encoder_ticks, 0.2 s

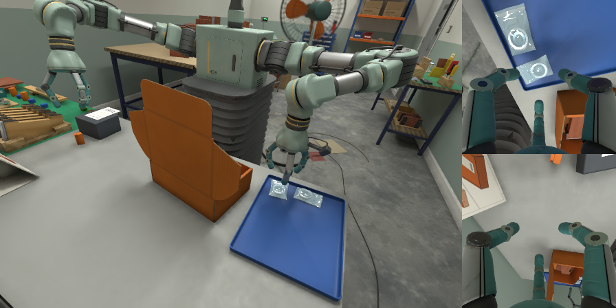R joints 111 47 -108 92 -101 87 52, 568 -258 199, 18 18 -97, -81 59 -4, 73, tips 0 -45 147, 38 22 147, -38 22 147. L joints 118 75 -127 123 -117 93 37, 370 389 88, 0 0 -100, 95 32 0, 72, tips 0 44 146, 38 -22 146, -38 -22 146. Torso joints 258. Base. Camera 917 475 476, -75 -37 -55, -49 87 8
3314,2585,824,3090,904,3037,2644,73,0,-45,147,38,22,147,-38,22,147,3392,2897,603,3448,712,3105,2468,72,0,44,146,38,-22,146,-38,-22,146,258,0,0,2048

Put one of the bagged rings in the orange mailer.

3314,2585,824,3090,904,3037,2644,74,0,-45,147,39,23,147,-38,23,147,3386,2896,602,3449,711,3099,2473,72,0,44,147,38,-22,147,-38,-22,146,258,0,0,2048
